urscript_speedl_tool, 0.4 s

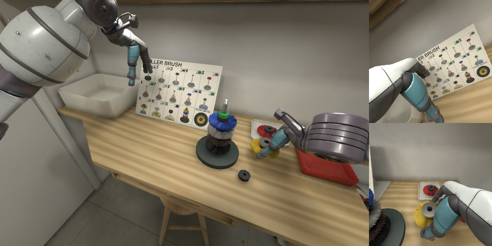R 297 394 379, -30 91 30, 70 0 71, 58, tips 21 6 153, 21 112 155, 9 56 78. L -175 210 593, 0 100 0, -25 0 -97, 119, tips 22 14 152, 30 -130 154, 6 -130 154. Camera 1249, 0 60 80, 100 0 0

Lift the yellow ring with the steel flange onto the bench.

speedl(in_tool([-0.047, 0.002, 0.101, 0.00, 0.00, 0.00]), a=5) # right
rq_move(164) # right
set_thumb([0.000, 0.000, 0.000]) # right
set_index([0.000, 0.000, 0.000]) # right
set_middle([0.000, 0.000, 0.000]) # right
speedl(in_tool([0.000, 0.000, 0.000, 0.00, 0.00, 0.00]), a=5) # left
rq_move(0) # left
set_thumb([0.000, 0.000, 0.000]) # left
set_index([0.000, 0.000, 0.000]) # left
set_middle([0.000, 0.000, 0.000]) # left
